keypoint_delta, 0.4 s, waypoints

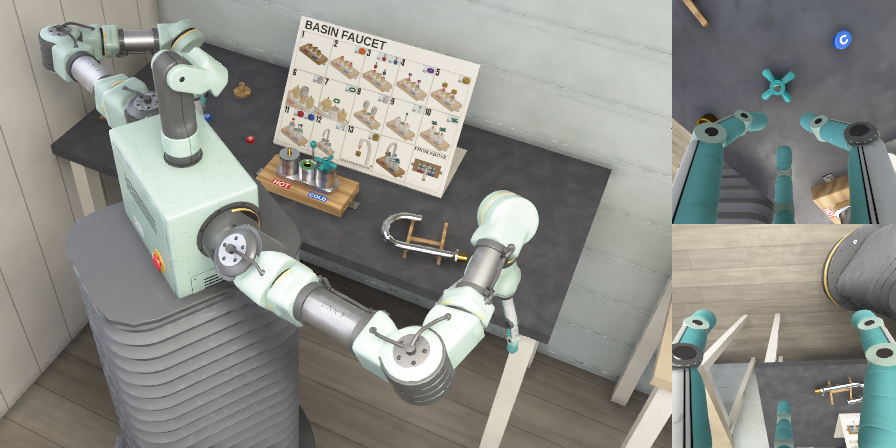R 298 1097 883, 0 100 0, -52 0 85, 142, tips 0 -82 147, 71 41 147, -71 41 147. L -329 1276 1652, 0 100 0, 48 0 88, 40, tips 0 28 147, 24 -14 147, -24 -14 147. Base. Camera 2205, 2 71 71, 100 -3 0

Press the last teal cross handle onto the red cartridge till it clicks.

R500500500t500500500 L476506512502501493497501506t500500500i500500500m500500500 B500500500
